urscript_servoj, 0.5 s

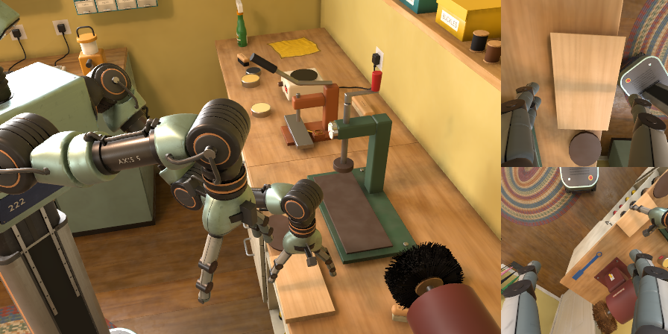R joints 108 -23 0 7 -106 -65, 639 21 408, 0 0 -100, 1 100 0, 126, tips 0 -75 146, 12 74 147, -12 74 147. L joints 35 9 76 7 -110 42, 588 310 64, 0 0 -100, -71 -71 0, 126, tips 0 75 145, 12 -74 147, -12 -74 147. Torso joints 795. Camera 980 -349 957, -50 63 -59, 81 59 -6
servoj([1.8854, -0.4026, -0.0026, 0.1286, -1.8427, -1.1419]) # right
rq_move(0) # right
set_thumb([0.000, -0.075, 0.146]) # right
set_index([0.012, 0.074, 0.147]) # right
set_middle([-0.012, 0.074, 0.147]) # right
servoj([0.6031, 0.1515, 1.3222, 0.1238, -1.9237, 0.7397]) # left
rq_move(0) # left
set_thumb([0.000, 0.075, 0.145]) # left
set_index([0.012, -0.074, 0.147]) # left
set_middle([-0.012, -0.074, 0.147]) # left
set_torso([0.795])

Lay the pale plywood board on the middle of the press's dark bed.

servoj([1.8855, -0.4026, -0.0204, 0.1285, -1.8425, -1.1419]) # right
servoj([0.5743, 0.1444, 1.2495, 0.1160, -1.8223, 0.7332]) # left
